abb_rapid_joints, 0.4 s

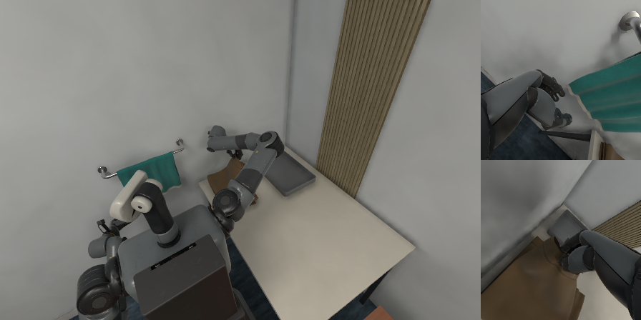R joints 100 92 -111 108 80 -84 122, 544 -462 197, -2 16 -99, 4 -99 -16, 0, tips 18 59 117, 26 70 124, 6 69 124, -14 68 121. L joints -17 18 -14 140 21 -56 97, 496 137 162, 43 -87 -24, -75 -49 44, 40, tips 17 -19 124, 26 -75 125, 6 -75 125, -15 -76 121. Torso joints 559. Base. Camera -384 -29 1034, 68 -36 -64, -52 -85 -8
T_ROB_R: MoveAbsJ [100.3,91.7,-111.2,107.5,79.9,-83.8,121.8], vmax, fine, tool0;
T_ROB_R: g_MoveTo 0.0;
T_ROB_R: Set_thumb [17.8,59.2,117.4];
T_ROB_R: Set_index [25.6,69.6,123.7];
T_ROB_R: Set_middle [5.6,68.9,123.8];
T_ROB_R: Set_ring [-14.4,67.7,121.3];
T_ROB_L: MoveAbsJ [-17.3,17.9,-13.9,140.3,21.0,-55.7,97.5], vmax, fine, tool0;
T_ROB_L: g_MoveTo 39.7;
T_ROB_L: Set_thumb [17.2,-18.6,123.9];
T_ROB_L: Set_index [26.1,-75.0,124.6];
T_ROB_L: Set_middle [5.6,-74.7,124.8];
T_ROB_L: Set_ring [-15.1,-75.6,121.1];
Set_torso [558.8];
Set_base [0.0,0.0,0.0];

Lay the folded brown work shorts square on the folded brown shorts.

T_ROB_R: MoveAbsJ [96.8,92.5,-111.5,103.9,81.1,-78.5,118.1], vmax, fine, tool0;
T_ROB_R: Set_thumb [22.0,77.4,105.6];
T_ROB_R: Set_index [24.9,54.3,119.1];
T_ROB_R: Set_middle [5.6,60.1,120.7];
T_ROB_R: Set_ring [-14.5,67.5,121.3];
T_ROB_L: g_MoveTo 40.1;
T_ROB_L: Set_thumb [17.3,-18.3,124.0];
T_ROB_L: Set_index [25.9,-74.8,124.9];
T_ROB_L: Set_middle [5.6,-74.9,124.8];
T_ROB_L: Set_ring [-15.5,-76.1,121.0];
Set_base [-0.1,0.0,0.0];
